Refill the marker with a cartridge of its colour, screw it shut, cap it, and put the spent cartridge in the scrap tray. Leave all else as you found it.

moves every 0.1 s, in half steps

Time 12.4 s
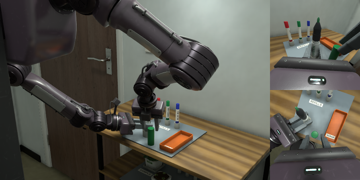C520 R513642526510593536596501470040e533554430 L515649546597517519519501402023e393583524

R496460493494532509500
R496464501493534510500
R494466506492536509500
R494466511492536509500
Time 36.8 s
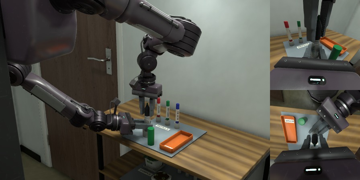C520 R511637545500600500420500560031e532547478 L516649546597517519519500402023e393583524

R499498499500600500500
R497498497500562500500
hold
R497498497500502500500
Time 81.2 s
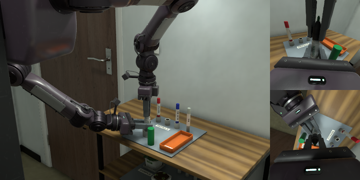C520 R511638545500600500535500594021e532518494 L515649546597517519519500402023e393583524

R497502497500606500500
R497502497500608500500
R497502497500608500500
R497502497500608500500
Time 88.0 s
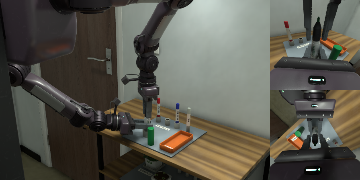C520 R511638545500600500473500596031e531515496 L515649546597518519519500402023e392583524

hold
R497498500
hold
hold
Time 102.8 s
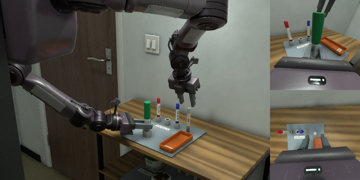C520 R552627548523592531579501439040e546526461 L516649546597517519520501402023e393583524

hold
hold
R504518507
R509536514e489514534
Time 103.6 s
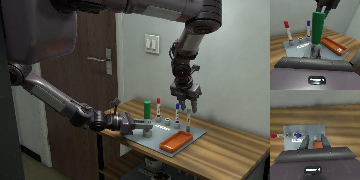C520 R554636551523592531579501439040e544529467 L516649546597518519519500402023e393583524

hold
hold
R497498500
R497498500499500499472 L496498499500500500531
hold
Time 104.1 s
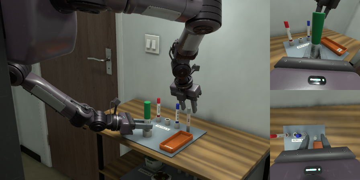C520 R554636551524592531579500439040e544529467 L515649546597518519520501402023e393583524

R496498499500500500500
R497498497
L497498500
hold
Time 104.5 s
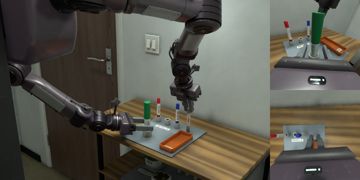C520 R554636551523592531579500439014e544529467 L515649546597518519520501402054e393583524

R497488500501500499500 L487496499
R496468499 L466492495
R489454483506502494500 L448488491
R477452461514504489500 L438484486
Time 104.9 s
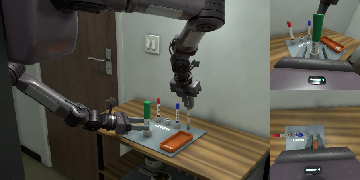C520 R554630550525591532579500438014e546526463 L509648545596518519520500402054e384584525

R466464444520504486500 L438474484
R461482431521506484500 L440460484
R465504438517506486500 L448452488
R477520461514504489500 L459456493
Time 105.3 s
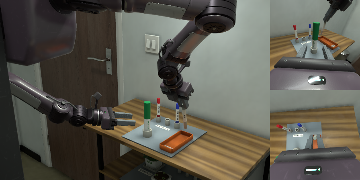C520 R546626536537582543576500435014e548525447 L496640542596518519520501402054e367582528

R487522482510502493500 L475470497
R493512493 L489486500
hold
hold
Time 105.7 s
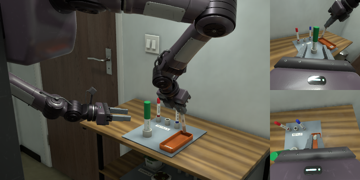C520 R545629534540579546576501434014e547527445 L493636542596518519520501402054e362581529

hold
hold
hold
hold
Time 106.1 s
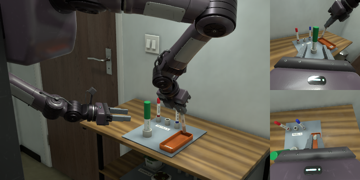C520 R544629534540579547576501434014e547527445 L493636542597518519520501402054e362581529

R497498500
hold
hold
R496514499
R494532497
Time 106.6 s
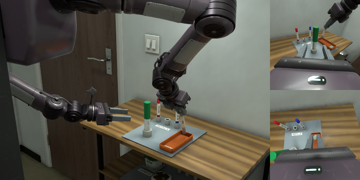C520 R544632534540579546576501434014e547527445 L493636542597518519520501402054e362581529

R490532490497500500500
R484524482496500501500
R473522471496500504500e499504504
R464528459493500507500
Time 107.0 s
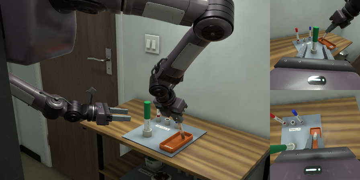C520 R540637529538581544575500434014e547529447 L493636542597518519520501402054e363581529

R464536459490500507500
R467544465489500509500
R473548471492498509500
R477550475492500509500
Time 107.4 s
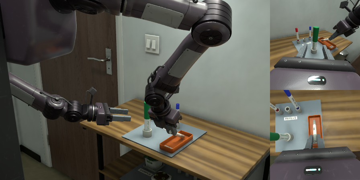C520 R534648521533587538576500435014e546532448 L493636542597518519520501402054e363581529

R481546479492500506500
R484540485493500504500
R490536490494500506500
R494530494496500504500
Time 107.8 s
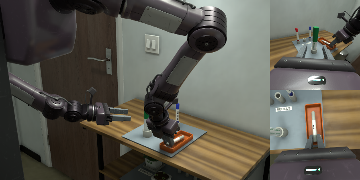C520 R531657519529590534576500434014e544537451 L493636542597518519520501402054e363581529

R496516499
R496504499499500501500
R499498499
hold
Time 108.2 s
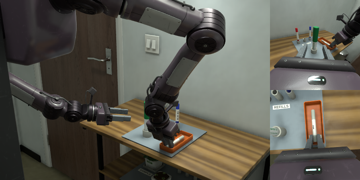C520 R531658519528590533576500435013e544538452 L493636542597518519520501402054e363581529

hold
R497498500
R497498500501500499513
hold
hold
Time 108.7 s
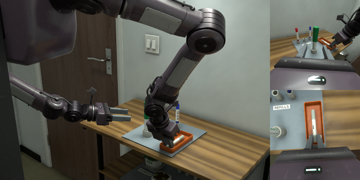C520 R531658519528590533576500435013e544538452 L493636542597518519520501402054e363581529

hold
hold
hold
R494488494
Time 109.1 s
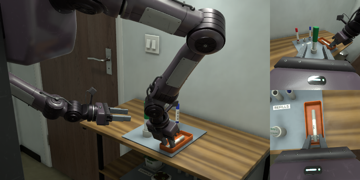C520 R531658519528590533576500435026e544538452 L493636542597518519520501402054e363581529

R489468489
R486446483e511472477
R483430480e514462469
R483418483
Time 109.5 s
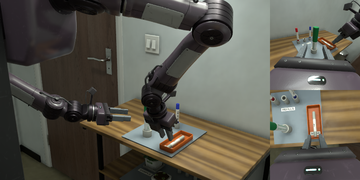C520 R528645515528590533576500435026e546532446 L493636542597518519520501402054e362581529

R489408489
R493414493
R496432496
R499456499
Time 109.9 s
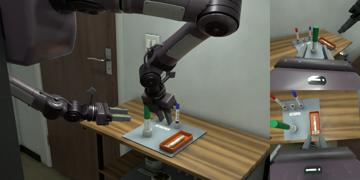C520 R527628514528590534576501435026e547525437 L493636542597518519520501402054e362581529

R497480500
hold
hold
hold
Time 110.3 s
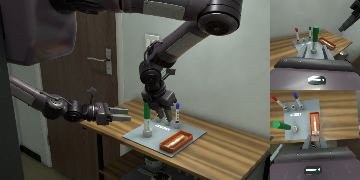C520 R527627514528590533576500435026e547524436 L493636542597518519520501402054e362581529

hold
hold
hold
hold
